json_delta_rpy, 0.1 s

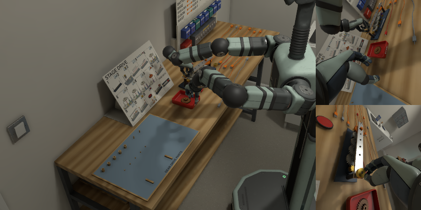R 538 -296 97, 0 -1 -100, -94 -35 1, 0, tips 9 37 100, 19 50 104, 5 45 103, -8 36 47. L 497 -23 138, 0 0 -100, -45 89 0, 40, tips 13 -13 105, 20 -65 105, 6 -66 106, -9 -34 55. Base. Camera 480 1378 1203, 11 -78 -62, -99 -9 -7

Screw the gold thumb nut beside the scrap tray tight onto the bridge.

{"right": {"position": {"x": -0.4, "y": 0.0, "z": 0.4}, "middle": {"middle_x": 0.0, "middle_y": -1.5, "middle_z": -0.4}}, "left": {"position": {"x": -0.2, "y": 0.3, "z": 0.1}}}
